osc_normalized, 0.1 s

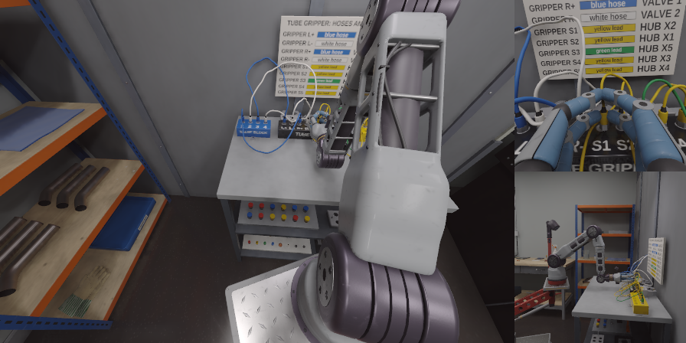R 867 -302 102, 93 -36 6, -36 -93 -2, 0, tips 18 -2 146, 18 8 145, -18 17 144, -18 -6 144. Camera 287 166 500, 64 -20 -74, -30 -95 0

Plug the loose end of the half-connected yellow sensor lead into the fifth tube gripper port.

[0.016, -0.002, 0.001, 0.000, 0.000, 0.000, 1.00, 0.000, 0.000, 0.000, 0.000, 0.000, 0.000, 0.000, 0.000, 0.000, 0.000, 0.000, 0.000]
